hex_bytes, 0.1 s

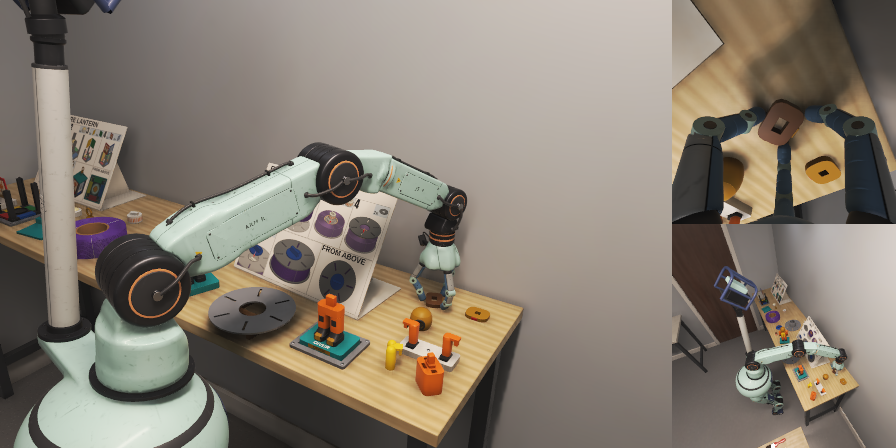R 254 686 1166, 0 100 0, 98 0 -18, 53, tips 0 -33 147, 31 18 146, -30 18 146. Base. Camera 1550, 0 39 92, 100 -1 0

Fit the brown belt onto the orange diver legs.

800800800800800800AA88007F08018008008007D880E801800800800
